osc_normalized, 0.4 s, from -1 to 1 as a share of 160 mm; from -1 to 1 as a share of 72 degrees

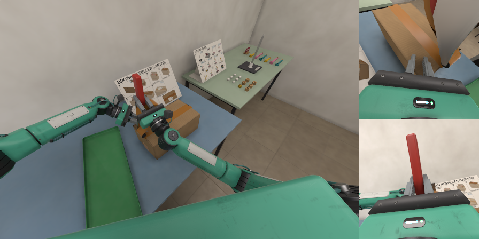R 573 61 358, 80 43 42, 50 -86 -6, 22. L 623 92 154, -17 -82 -55, -98 21 0, 20. Base. Head -11 49. Camera 131 -15 699, 65 -13 -75, -20 -98 0

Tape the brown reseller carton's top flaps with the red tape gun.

[-0.009, 0.014, 0.011, -0.011, -0.006, -0.002, 0.99, 0.000, 0.000, 0.000, 0.000, 0.000, 0.000, 0.63, 0.000, 0.000, 0.000, 0.000, 0.000]
